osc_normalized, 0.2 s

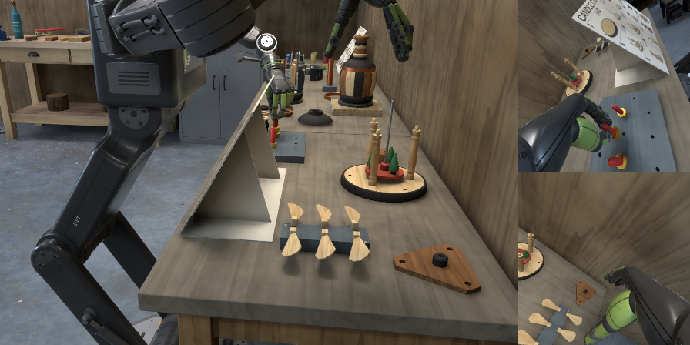R 448 -202 375, 0 0 -100, 100 0 0, 96, tips 15 -12 123, 21 106 124, 4 106 125, -13 107 122, -28 104 102. L 252 391 113, 0 0 -100, -50 87 0, 7, tips 15 -35 124, 24 -56 126, 6 -58 125, -10 -40 63, -21 -39 57. Base. Camera 362 -1007 464, -11 93 -36, 99 12 1

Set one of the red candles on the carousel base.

[0.000, 0.000, 0.000, 0.000, 0.000, 0.000, -1.00, 0.000, 0.000, 0.000, 0.000, 0.000, 0.000, 0.000, 0.000, 0.000, 0.000, 0.000, 0.000, 0.000, 0.000, 0.000, 0.013, -0.005, 0.117, -0.014, -0.005, 0.042, 1.00, 0.000, 0.000, 0.000, 0.000, 0.000, 0.000, 0.000, 0.000, 0.000, 0.000, 0.000, 0.000, 0.000, 0.000, 0.000, 0.000, 0.000, 0.000]
